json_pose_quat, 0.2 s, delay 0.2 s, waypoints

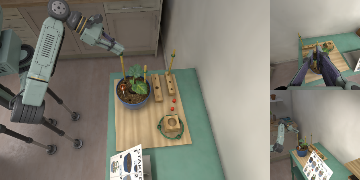R 674 -155 379, 72 -32 -62, -40 -92 0, 8. Base. Camera 637 -648 881, 9 49 -87, 97 -25 -4
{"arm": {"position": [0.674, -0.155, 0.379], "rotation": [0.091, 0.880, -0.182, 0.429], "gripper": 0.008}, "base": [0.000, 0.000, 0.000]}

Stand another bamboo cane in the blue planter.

{"arm": {"position": [0.675, -0.154, 0.364], "rotation": [0.089, 0.878, -0.184, 0.432], "gripper": 0.000}}
